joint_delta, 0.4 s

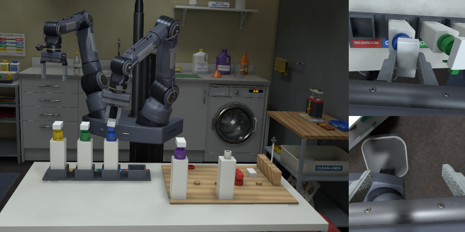R joints -2 -10 6 111 -19 83 11, 307 -259 356, 0 0 -100, 0 -100 0, 110. L joints -17 25 -13 97 -9 55 38, 483 171 240, 8 -13 -99, 48 -87 16, 30. Torso joints 578. Base. Camera 1867 1034 635, -90 -38 -22, -40 91 5

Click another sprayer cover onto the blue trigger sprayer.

R500499500501500500500500 L456542479470446553559470 B500500500
